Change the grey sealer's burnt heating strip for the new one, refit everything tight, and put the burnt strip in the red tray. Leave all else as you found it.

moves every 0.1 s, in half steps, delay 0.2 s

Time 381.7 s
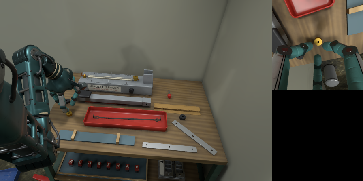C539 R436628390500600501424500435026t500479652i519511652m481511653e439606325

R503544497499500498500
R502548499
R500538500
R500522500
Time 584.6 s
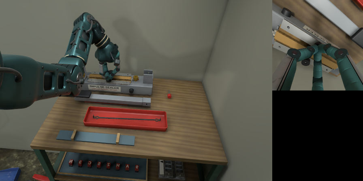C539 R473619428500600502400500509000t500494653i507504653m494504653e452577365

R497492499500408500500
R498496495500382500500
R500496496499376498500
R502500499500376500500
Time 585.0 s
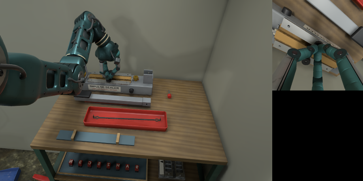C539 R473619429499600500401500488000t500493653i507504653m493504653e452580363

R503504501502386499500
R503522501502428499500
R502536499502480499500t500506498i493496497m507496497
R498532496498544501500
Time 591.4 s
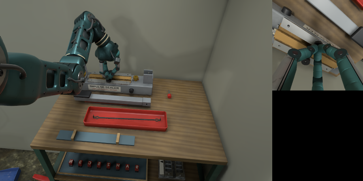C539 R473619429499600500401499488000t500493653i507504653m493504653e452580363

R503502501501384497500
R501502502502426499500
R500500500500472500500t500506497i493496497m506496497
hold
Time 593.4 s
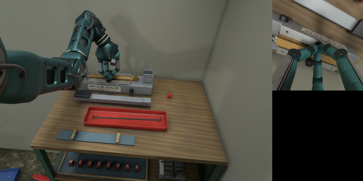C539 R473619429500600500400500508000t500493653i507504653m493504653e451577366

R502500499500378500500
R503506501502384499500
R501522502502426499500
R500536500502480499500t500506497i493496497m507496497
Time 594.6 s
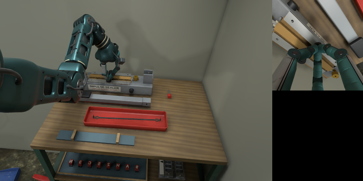C539 R473619428500600502401500488000t500494653i506504653m494504653e452580363

R498492501497458499500
R499492498500408500500
R499494494500384500500
R502496495499378498500
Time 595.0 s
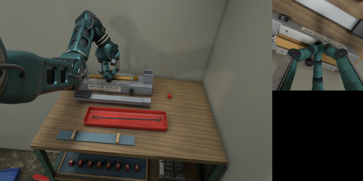C539 R473619429500600500400500508000t500493653i507504653m493504653e452577365

R502500499499376498500
R503506501502384499500
R503528501502426499500
R502546499500480500500
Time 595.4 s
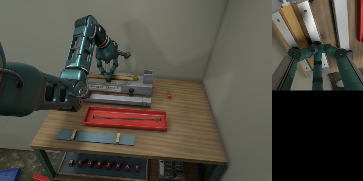C539 R473618428500600500429500429000t500493653i507504653m493504653e454587356

R498544496498546501500t500507497i492495496m508495496
R498546496495596502500t500508496i491495495m509495495
R499546498493620503500
R497546499495626502500
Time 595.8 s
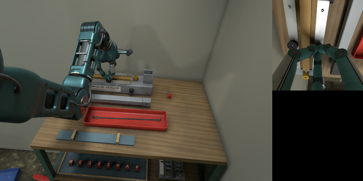C539 R473619429501600503445503417000t500493653i506504653m494504653e455589353

R497544499495628502500
R497540499495620502500
R497518499495576502500
R497496499494524501500
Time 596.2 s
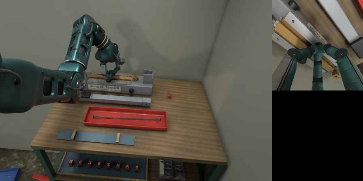C539 R473620428500600503401501488000t500494653i507504652m494504653e452580363

R497492497496458500500
R497492497499408498500
R499494494500384500500
R502496495500378500500
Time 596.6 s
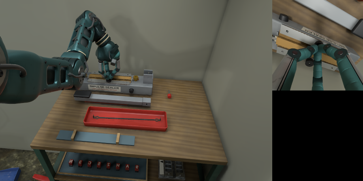C539 R473619429500600500400500508000t500493653i507504653m493504653e452577366

R502500499500376500500
R503506501501384497500
R503526501502428499500
R500546500500480500500t500506498i493496497m506496497
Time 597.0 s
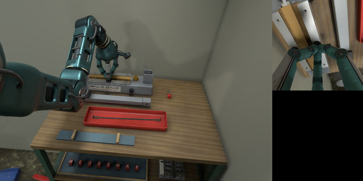C539 R473618428500600500430500429000t500493653i507504653m493504653e454587356

R498544496498544501500t500507497i492495496m508495496
R498544496495594502500t500508496i491495495m509495495
R499546498494622505500
R497544499495628502500
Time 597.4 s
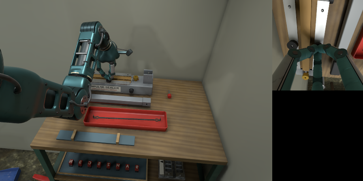C539 R473619428501600503445503416000t500493653i506504653m494504653e455589353

R498544495495628502500
R498540495495618502500
R496518491492578501500
R495496489
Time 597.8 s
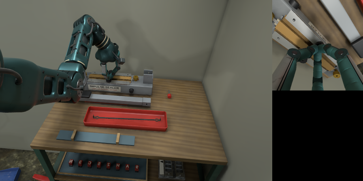C539 R473620429500600504401501488000t500494652i507504652m494504652e452580363

R495492489t500508497
R498492495
R498494496500502500500
hold
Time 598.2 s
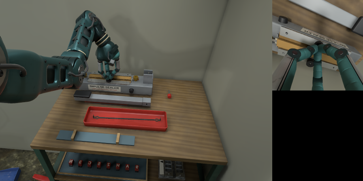C539 R473619429500600500402500521000t500493653i507504653m493504653e452575367

R501500502500494500500
R501500502500452500500
R500504500500416500500
R501526497499432498500t500506497i493496497m507496497
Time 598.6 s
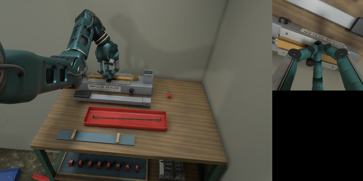C539 R473618428500600501402500520000t500493653i507504653m493504653e452575367

R501544497500476500500
R499544498500520500500t500506497i492495496m508496496
R499544498496548502500t500507496i491495495m509495495
R500544500495560502500i491495495
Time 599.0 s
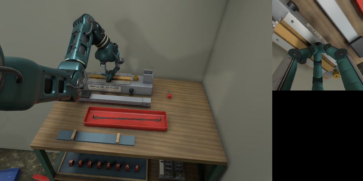C539 R473619428501600502402501479000t500494653i507504653m493504653e452581362

R500538500495558502500t500508497
R498516496496538502500m509495496
R497496497
R497492497496506502500
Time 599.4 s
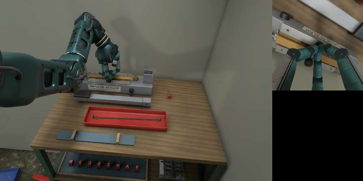C539 R473620429501600502401501514000t500494652i506504652m494504652e452576366

hold
R500494496t500508496
Rm509495495
hold
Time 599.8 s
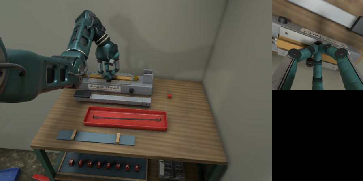C539 R473619428500600500402500522000t500493654i507504653m493504653e452575367

hold
hold
Rt500507497i492496497m507496496
Rt500506497i493496497
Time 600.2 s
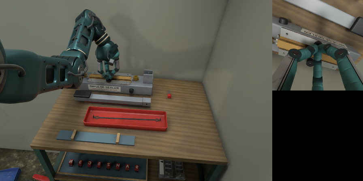C539 R473618428500600500402500522000t500493654i507504653m493504653e452574367

R500500500t500505497i494497497m505497497
Rt500504497i495497497
hold
Rt500505497i494496496m506497496
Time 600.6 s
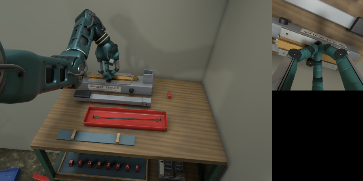C539 R473618428500600501402500522000t500493654i507504654m493504654e452574367

R500500500500494500500
R500500500500456500500m506497497
R500504500500416500500i494497497
R499524498499430498500
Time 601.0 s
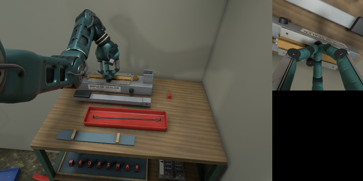C539 R473618428500600500402500521000t500493653i507504653m493504653e452574367

R502544499
R499542498500516500500t500506497i493496496m507496496
R500544500499544503500t500508497i491495496m508495496
R500542500495558502500
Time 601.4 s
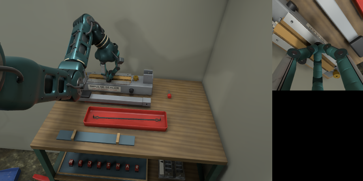C539 R473619428501600501402501479000t500493653i507504653m494504653e451581362

R500540500495560502500i491495496
R497520499495542502500m509495496
R497498497
R497492497496506502500
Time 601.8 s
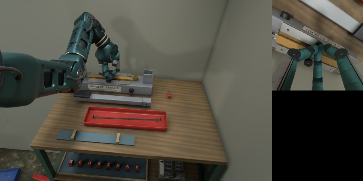C539 R473620429501600502401501514000t500494653i506504652m494504653e452576366

R498492496t500508496
hold
hold
hold
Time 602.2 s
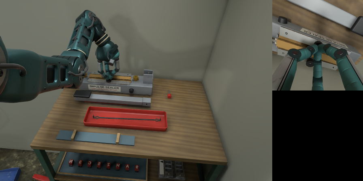C539 R473619429500600500402500522000t500493653i507504653m493504654e452574367

hold
R502502504
hold
Rt500506497i493496496m506496496
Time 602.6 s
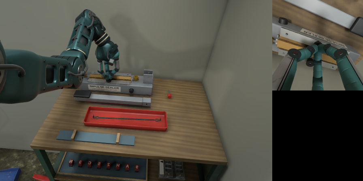C539 R473618428500600500402500522000t500493653i507504653m493504654e452574367

Rt500505497i494497496
hold
R499500503i494497497
R499494498500496500500t500503498i496498498m503498498
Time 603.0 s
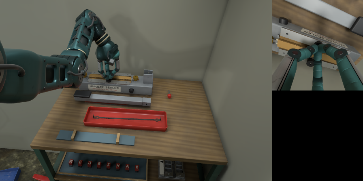C539 R473618428500600500402500522000t500493653i507504653m493504653e452574367

R500480491500490500500t500489500i508505500m491505500
R502478479500480500500t500478500i523513500m477513500
R502488471500472500500t500468500i528516500m472516500
R504502465500464500500
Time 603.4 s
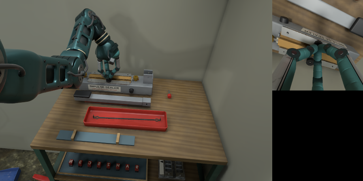C539 R473617428500600500402500519002t500491653i508505653m492505653e452575367

R504510465500462500500t500487499
R503518463499462498500t500497499i504502499m496502499
R503524463499462498500
R503528463500462500500
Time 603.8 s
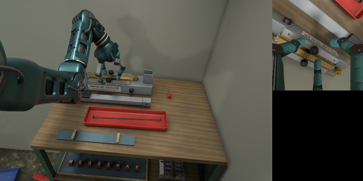C539 R474616421500600501400500495063t500460653i534520653m466520653e452584359

R504530465500462500500
R504528470500468500500
R501522478500476500500
R501514487500486500500
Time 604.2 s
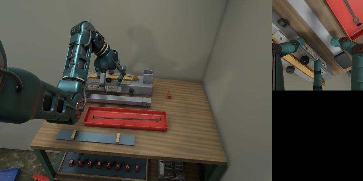C539 R474621414500600501405501468064t500460652i535520652m465520652e452593349

R499506494500494500500
hold
R500500500
hold
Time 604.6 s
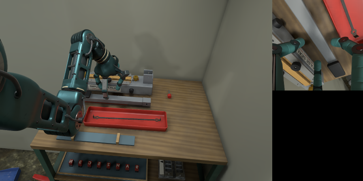C539 R474624410500600501410501457064t500460652i535520652m465520652e452597344

hold
hold
hold
R499498498
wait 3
R500526500498500501500
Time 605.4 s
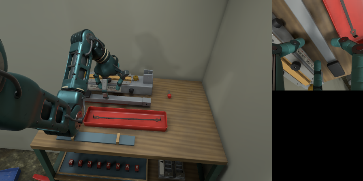C539 R474624410500600501410501457064t500460652i535520652m465520652e452597344

R500548500
R499552498498500501500
R500538500
R500522500
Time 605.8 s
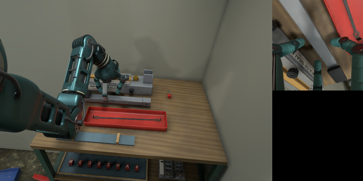C539 R474631410500600500410500457064t500460652i535520652m465520652e452598342

hold
hold
hold
Rt500509500i488493502m508495500
Ri487493501
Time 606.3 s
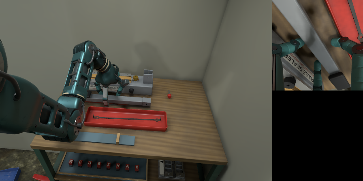C539 R474634410500600500410500457064t500460652i535520652m465520652e452599341

Ri486492500
Rt500504500i484491497
Rt500504500i484491495m502499500
Rt500506500i483490494m503498500
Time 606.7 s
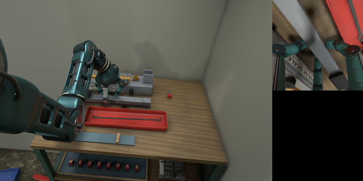C539 R474634410500600500410500457045t500468652i524514654m472516652e452599341

Rt500507499m505497499
Rt500508498m507496499
Rt500508497m508495498
Rt500508496m509495497
hold
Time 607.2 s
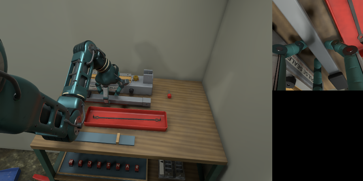C539 R474634410500600500410500457043t500468653i522513654m472516653e452599341

hold
R500484500
R500468500
R501452506
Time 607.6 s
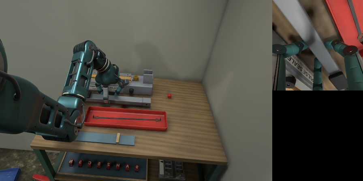C539 R474634410500600499410500457042t500470652i523513655m473516653e452599341

R500444509
R501436522498500501500
R500434535
R501432556496498500500
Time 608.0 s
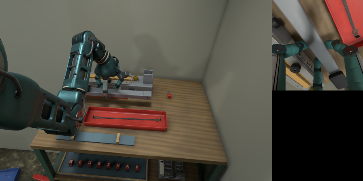C539 R474625411500600500410500457042t500470652i523513655m473515653e452597344

R502438573494498501500
R504452586494500501500
R504470586496500500500
R502488572498500501500
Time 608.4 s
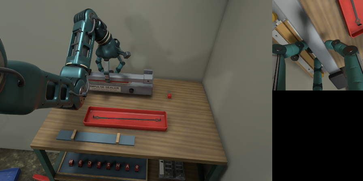C539 R475611424499600496410497456042t500470652i523513655m473515653e453585358

R501498550498500501500
R500502524
hold
hold
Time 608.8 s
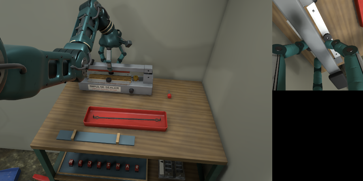C539 R475610437499600492410496456042t500470652i523513655m473515653e454570370

hold
R502510499501500502500
R503520501
R502526499501500502500
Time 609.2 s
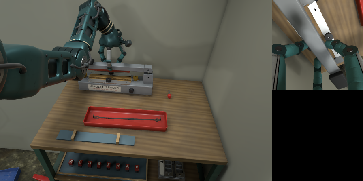C539 R475610437499600493410496456042t500470652i523513655m473515653e454569370

R500524500
R502522499
R502518499
R504512500
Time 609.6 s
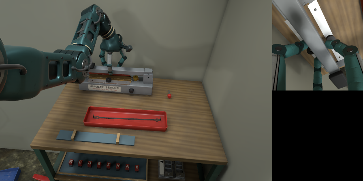C539 R476615438498600494410495456041t500470651i523513655m474515652e455571369

R504506500
hold
R502498499
hold
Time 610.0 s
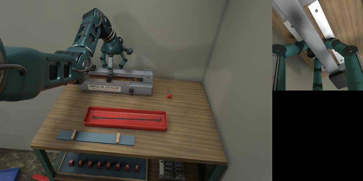C539 R476618438498600494410495456041t500470651i523513655m474515652e455571369

hold
Rt500499501i491495497m499500500
Rt500500499i499500500m501500500
Rt500499500i501500500m499500500
Rt500499500i501501500m499501500
Rt500498500i501501499m498501500
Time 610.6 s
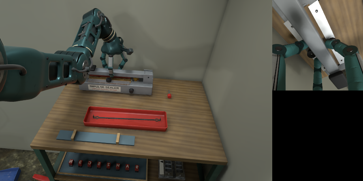C539 R477618438498600494410495456043t500469652i524514655m473516653e455572369

Rt500497500i502501499m497502500
Rt500490500i509505498m492505500
Rt500490501i511506498
Rt500494500i508504498m496502499
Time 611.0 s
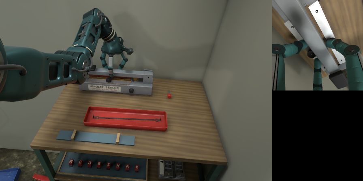C539 R477618438498600494410495456048t500467652i526515655m471517653e455571369

Rt500499501i503502499
Rt500502500m501499500
hold
hold
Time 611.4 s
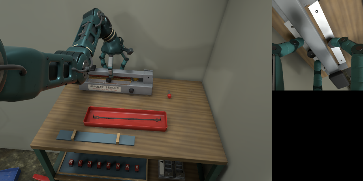C539 R477618438498600494410495456064t500459653i535520653m465520652e455571369

hold
R500478500t500505500i495497500m505497500
R500456500t500511500i490494500m509495500
R505444498t500512500i489494500m511494500
R517448494t500502500i498499499m502499499
R544460491t500510497i486492495m514492495
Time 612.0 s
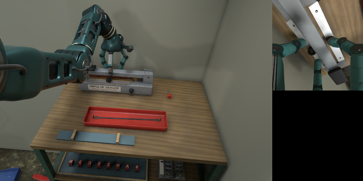C539 R477613438498600494410495456054t500465652i531518653m470518653e455570370

R570474486502502499500t500502500i497498500m502499500
R590486481504502498500t500503501i497499501m502499501
R602490478504502498500t500508497i490494496m509495496
R607494474504502498500t500522490i474485484m526485485
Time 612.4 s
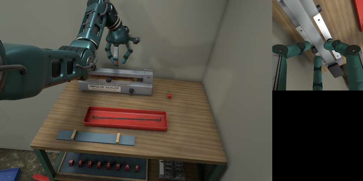C539 R485605436498600494410496457030t500475651i520511651m480511650e460569370

R608498471t500499501i502501501m498501501
R604506468504502498500
R604508468
R600514468504502498500i507504503
